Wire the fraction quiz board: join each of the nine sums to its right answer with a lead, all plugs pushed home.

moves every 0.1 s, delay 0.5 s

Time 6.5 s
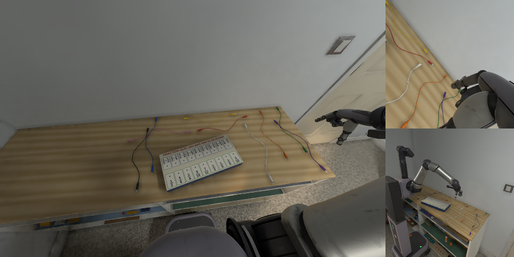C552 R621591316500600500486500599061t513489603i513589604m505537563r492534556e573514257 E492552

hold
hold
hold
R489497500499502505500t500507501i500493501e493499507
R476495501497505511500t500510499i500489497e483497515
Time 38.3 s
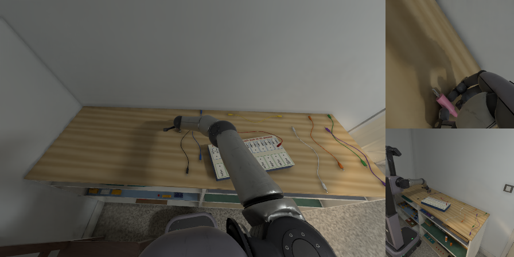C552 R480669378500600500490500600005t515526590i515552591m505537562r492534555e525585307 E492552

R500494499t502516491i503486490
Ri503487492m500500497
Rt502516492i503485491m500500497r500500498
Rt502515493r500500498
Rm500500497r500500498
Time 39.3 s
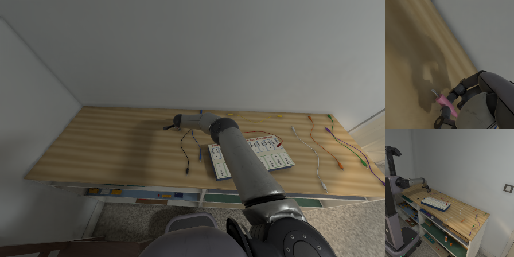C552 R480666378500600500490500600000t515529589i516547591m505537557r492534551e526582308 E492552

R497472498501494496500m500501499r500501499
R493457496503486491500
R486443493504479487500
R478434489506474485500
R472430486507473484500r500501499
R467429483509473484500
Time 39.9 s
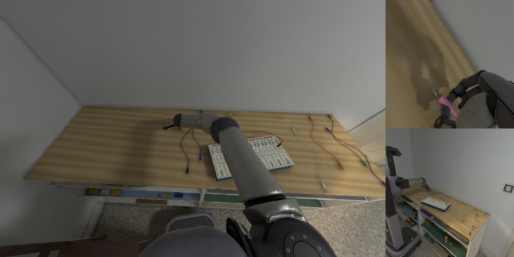C552 R480665378500600500490500599000t515529589i516547591m505537554r492534548e527581308 E492552

R465429482510474484500
R463430481510474484500
R463431481511476484500
R463432481512477485500
R464433481513479486500
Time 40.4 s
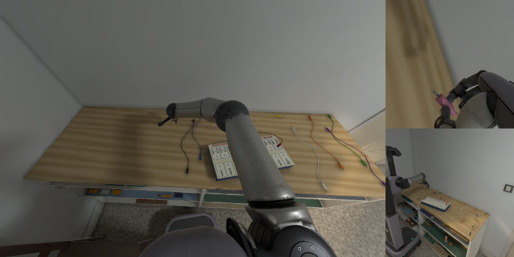C552 R474642376516598509462498592001t515529589i516547591m505538553r492535548e528564308 E492552

R466437482512481487500
R470445484511484488500
R477457488509488491500
R484470491507492494500
R491483495
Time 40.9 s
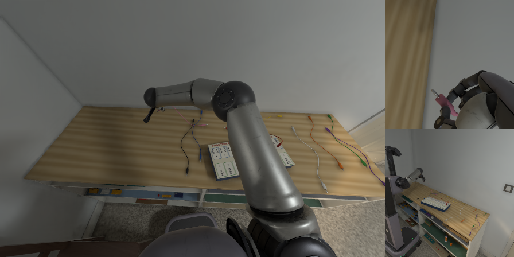C552 R460613369530589533430497572001t515529589i516547591m505538553r492536547e523547302 E492552

hold
R499497499
hold
hold
Ri503485489r500501500
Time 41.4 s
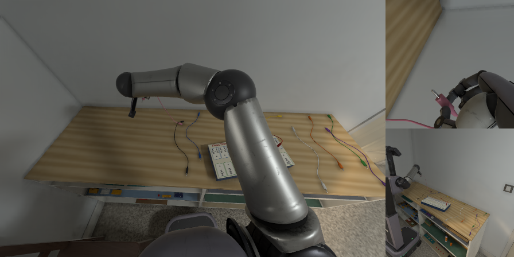C552 R448591364534578553416500554001t515529589i516547591m505538553r492536547e518538296 E492552

hold
B498496497
B493485489
B486471480
B481463474
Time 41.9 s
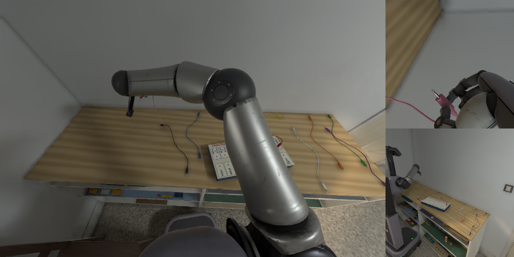C552 R447589364534577554415500553001t515529589i516547591m505538553r492536547e517537295 E492552

B481463474
B485471480
B492485489
B496490493
B493481487
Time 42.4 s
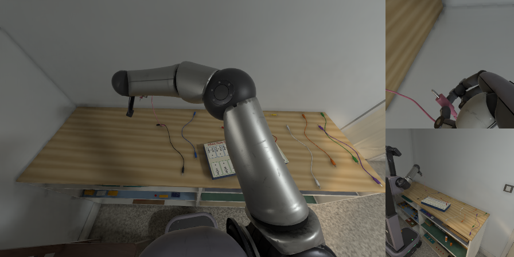C552 R448590363535576554415501553001t515529589i516547591m505538553r492537547e520537294 E492552

B487468478
B484461473
B485463475
B490474483
B496489493
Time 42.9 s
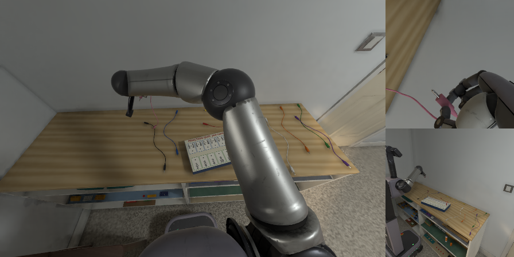C552 R447589364534577555415500553001t515529589i516547591m505538553r492537547e517538295 E492552

hold
hold
hold
hold
hold
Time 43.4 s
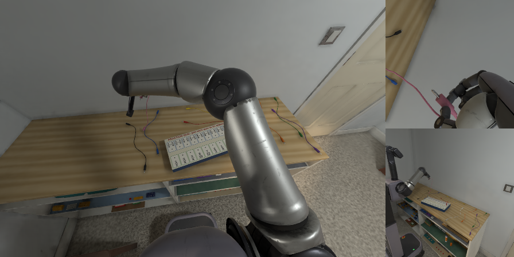C552 R447588364533577555415499553001t515529589i516547591m505538553r492537547e514538296 E492552

hold
hold
hold
hold
hold
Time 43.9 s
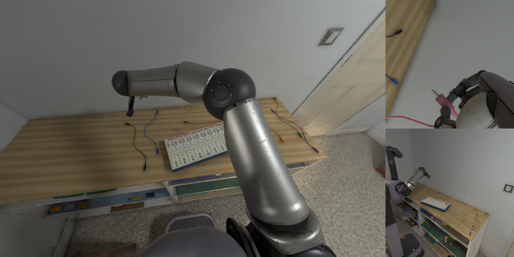C552 R447589364534577554415500553001t515529589i516547591m505538553r492537547e517537295 E492552

R502500499
R511502499503498497500
R524505499507497494500
R544510499511494490500
R561514499514492488500
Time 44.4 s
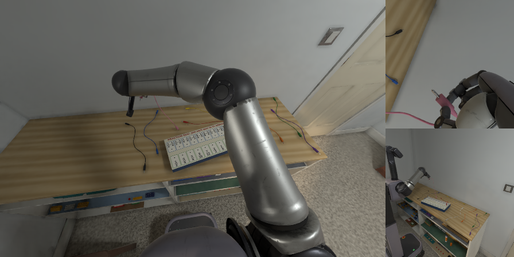C552 R447589364534577554415500553001t515529589i516547591m505538553r492537547e517537295 E492552

R574518499515491487500e549480495
R581520499516490489500e559488499
R584521499515490491500e568499501
R584522499513491494500e574509501
R583523498511492496500e578518499
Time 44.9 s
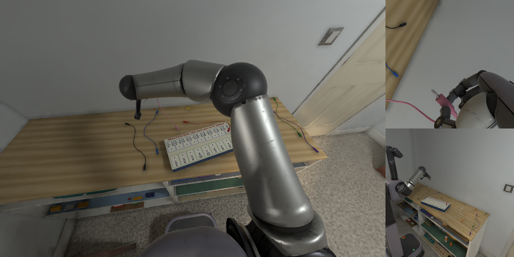C552 R455591364537571561414501551001t515529589i516547591m505538553r492537547e522534294 E492552

R581526496509493497500e580526495
R579532494507494499500t502514493i504484488
R576538492505495500500
R571546489503495502500
R565552487501494502500e564556474
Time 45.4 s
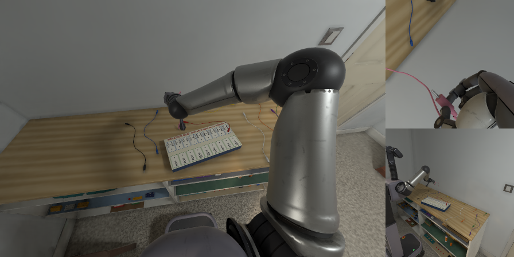C552 R488598365536549579408505539001t515529589i516547591m505538553r492537547e547530294 E492552

R558559490500493503500e555562473
R552563495501493502500e543562475
R542561503502492500500
R531554508504492498500
R520542511503493498500
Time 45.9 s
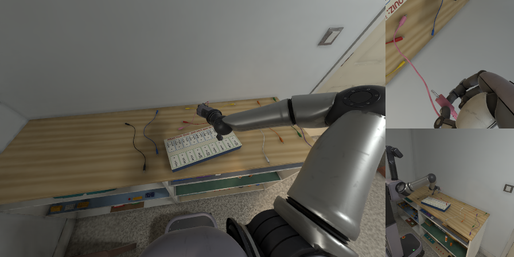C552 R521612364529541587405502531001t515529589i516547591m505538553r492537547e580544289 E492552

R512530510502495498500
R505517507
hold
hold
hold
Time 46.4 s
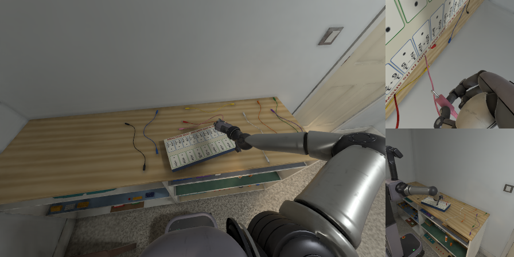C552 R541637363519540590402499521001t515529589i516547591m505538553r492537547e596567282 E492552

hold
hold
hold
hold
hold
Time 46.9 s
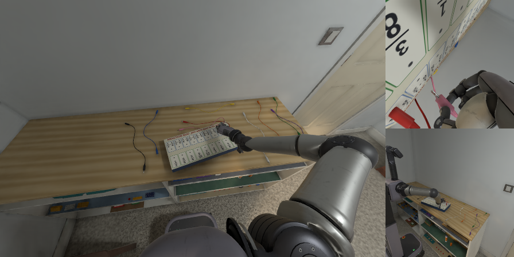C552 R545645366515538591401500516001t515529589i516547591m505538553r492537547e594572284 E492552

hold
R498504498505500499500
R498509496508500499500
R498512495509500499500
R498511496507500499500
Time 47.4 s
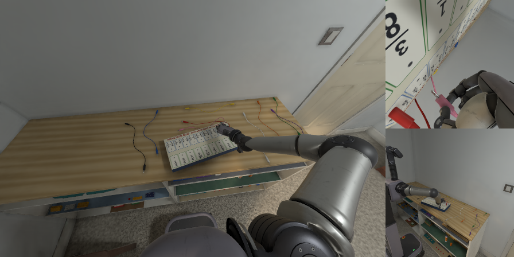C552 R545645366515538591401500517001t515529589i516547591m505538553r492537547e594572284 E492552

R498509498505500499500
R499507499
R499505500
R499504499500500500500
R499502498498500500500
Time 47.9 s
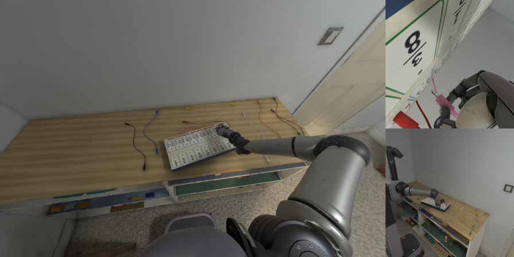C552 R544647365516532594401500517001t515529589i516547591m505538553r492537547e593574285 E492552

R499502496496500500500
R500502496496500500500
R499501497
hold
R499500498499500500500
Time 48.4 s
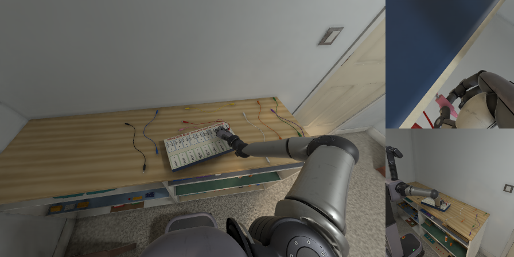C552 R544650365516527595401500516001t515529589i516547591m505538553r492537547e591577287 E492552

hold
hold
R499500499
hold
R499501497499500500500
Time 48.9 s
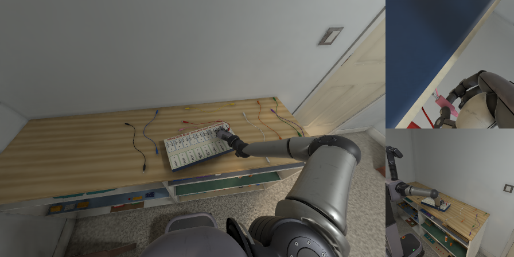C552 R544651364516531594401500516001t514528590i516547591m505538553r492537547e592576287 E492552

R500502496498500501500
R500503496497500501500
R500504496
R500506497497500500500
R500507498
R500508499498500500500
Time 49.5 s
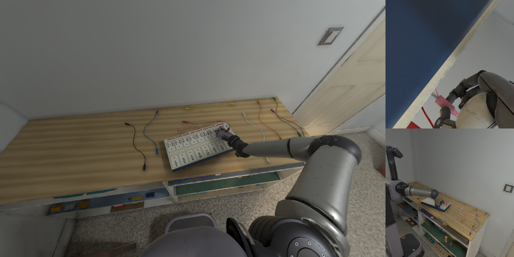C552 R544651364516532594401500516001t514528590i516547591m505538553r492537547e592576287 E492552

R501508499
R501508499
R501508499
hold
hold
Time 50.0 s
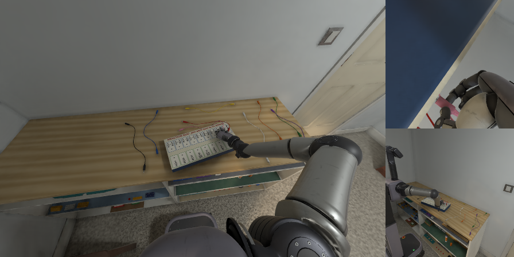C552 R544653363515535593401500517001t514529590i516547591m505538553r492537547e592576287 E492552

hold
R500502499t501508497i502491494
R500499498t501500500i500499500
R498496492t500498500i500501500
R497493484t500497500i500502500
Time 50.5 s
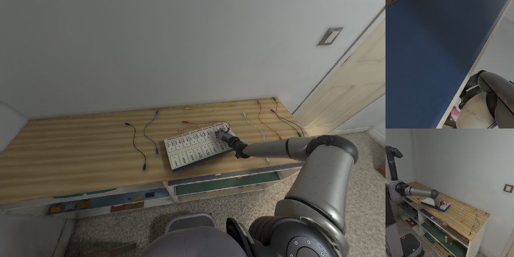C552 R545654363515535592401499516001t514529590i516547591m505538553r492537547e591577288 E492552

R496490478t500496500i500503499e513496485
R495486477t500493501i499509500m500499502r500499502e515495482
R495480482500500500500t500496500m500499505r500499504e516494481
R494473488498502500500t500498500i499506500m500498506r500499504
R491463494491508502500m500499506r500499505e509478485
R487454496483514505500m500500505r500499504e499457496
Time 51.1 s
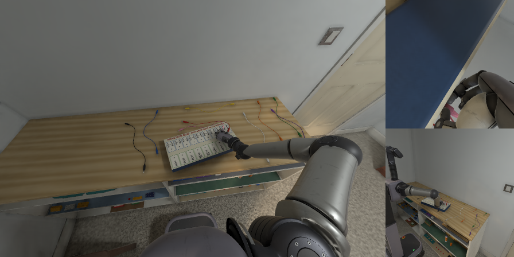C552 R544653360515536592401500516004t514527590i515548592m505538553r492537547e593576286 E492552

R482450498475519508500r500499504e481434510
R482450500470523510500e463418516
R482451504468527513500e450413514
R482452507469528515500
R480454509472528517500
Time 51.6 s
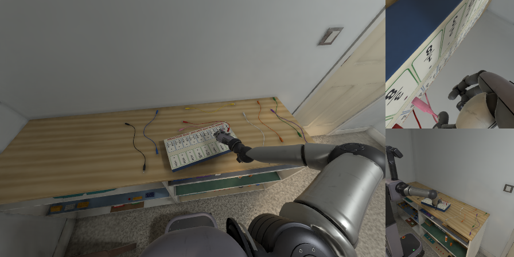C552 R542645354518539590402500520012t514522590i514557591m505536559r492535551e598572279 E492552

R479456511475525517500
R479462511481521515500
R482468510487515512500
R487478506493510508500
hold
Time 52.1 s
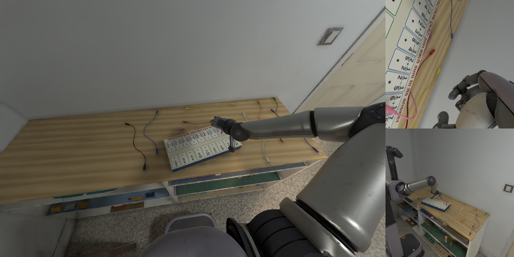C552 R536626354533574558413499550013t514522590i514557591m505536562r492534555e584541283 E492552

hold
R500499500
hold
hold
hold
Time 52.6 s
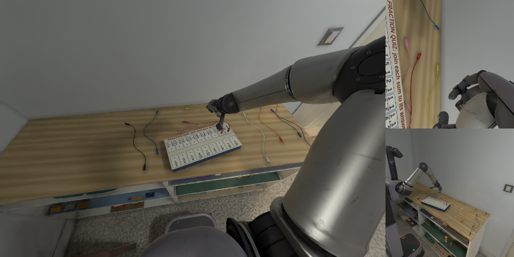C552 R529612357528592527430500572013t514522590i514557591m505536562r492534555e555519281 E492552

hold
R499500499
hold
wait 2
B504501500
B515504500
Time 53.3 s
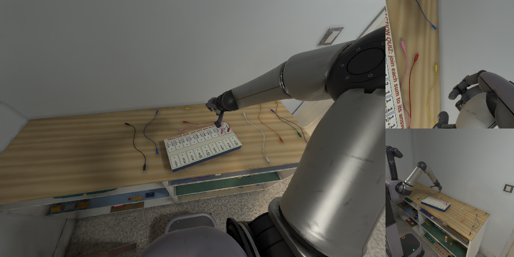C552 R528611357528593526432500573013t514522590i514557591m505536562r492534555e552518280 E492552

B530507500
B540509500
B543510500
B536508500
B521505500
hold
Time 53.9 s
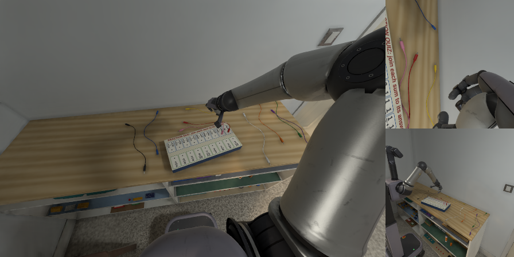C552 R528610358527593526432500573013t514522590i514557591m505536562r492534555e552518282 E492552

hold
hold
hold
hold
hold
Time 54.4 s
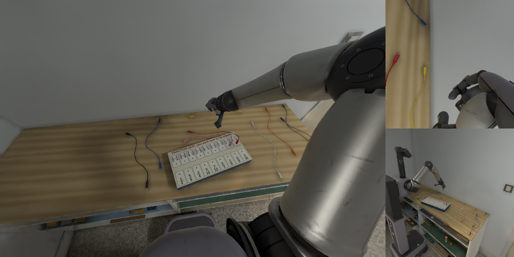C553 R528612356528593525432501573013t514522590i514557591m505536562r492534555e554518277 E492552

hold
hold
R498499500
R496498506501501500500
R491496516503502500500
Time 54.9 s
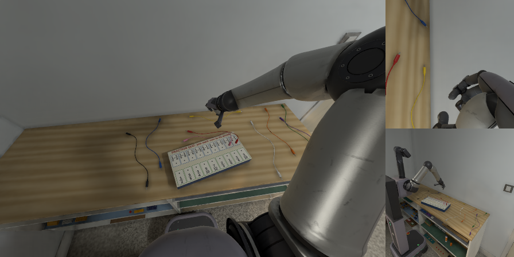C552 R528611357528593525432500573013t514522590i514557591m505536562r492534555e553518280 E492552

R484493529506503501500e497511515
R476491540508504502500e498518522
R470490548509507503500e497524527
R467490553508509505500e494529531
R465491553506512507500e493535533
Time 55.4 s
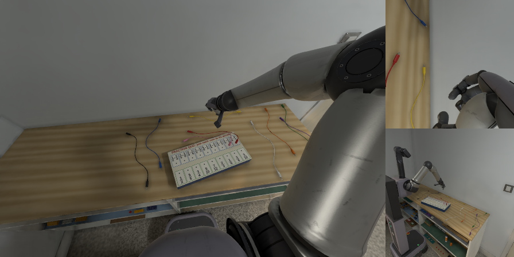C552 R527611358528593526432500573013t514522590i514557591m505536562r492534555e552518280 E492552

R466494551503515509500e492540534
R469499545499517511500e492544532
R475505538495518513500e491545529
R482511530491518514500e491546525
R488516522488517515500
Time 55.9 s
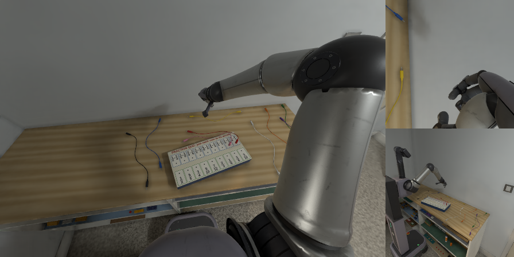C552 R518608375527591533438490578013t514522590i514557591m505536562r492534555e549525289 E492552

R493519514486515515500
R496520508486512515500
R499518504487510513500
R500514502490507510500
R500509500494504506500
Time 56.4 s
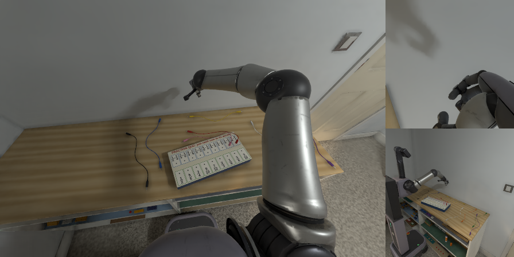C552 R506608393520595524460485591013t514522590i514557591m505536562r492534555e545543302 E492552

R499504499497502503500
hold
hold
hold
R500509499t500494500i499505500
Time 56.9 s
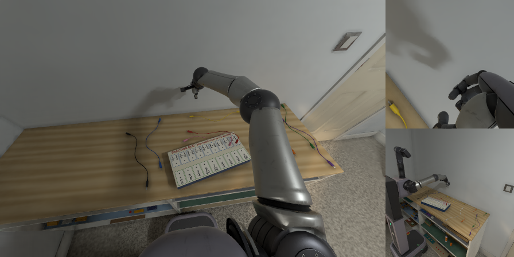C552 R504616396503600503479498598013t514522590i514557591m505536562r492534555e543558308 E492552

R500520499t499487502i498514502
R500534499t499484508i498520511
R499542499t500483513i499524513
R499541499t501481511i500515509
R499533499t502486506
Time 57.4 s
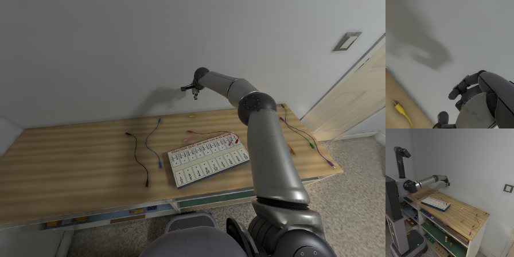C552 R504618397500600500481500598013t514522590i514557591m505536562r492534555e542559308 E492552

R499520499t500493501i501501500
Rt499498500
hold
R500500498i500501500
hold
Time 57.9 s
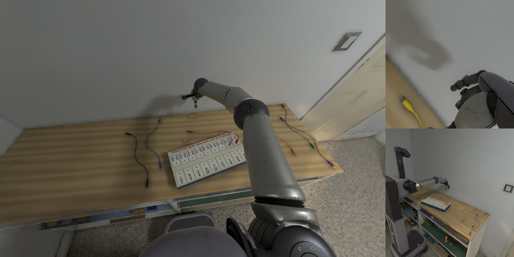C552 R504631396500600499481500598049t513499603i512586604m505536562r492534555e541566309 E492552

R500499499
hold
R499499499
R499504499e499505500
R499512499e499513500
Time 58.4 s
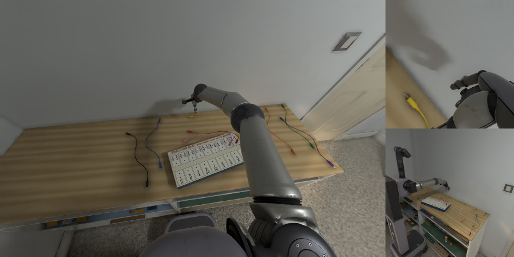C552 R504636396500600500481500598057t513492604i513587604m505536562r492534555e540570310 E492552

R499521499e499522500
R499528499e500528500
R499527499e499527500
R500527499e500526500
R499518499e500519499
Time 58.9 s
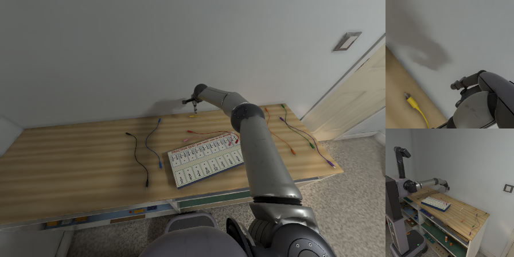C552 R504637397500600500481500598057t513492604i513587604m505536562r492534555e540570310 E492552

R500517499e500518499
R500515499e501518499
Re502513499
hold
hold
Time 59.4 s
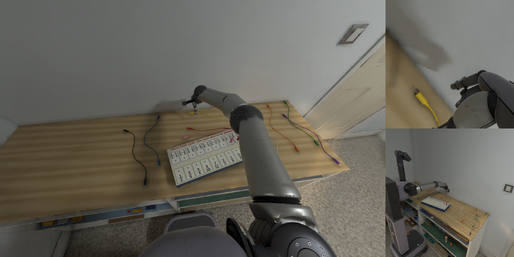C552 R504639396500600500481500598057t513492604i513587604m505536562r492534555e540571310 E492552

R499500498
hold
hold
hold
R494505499497502499500
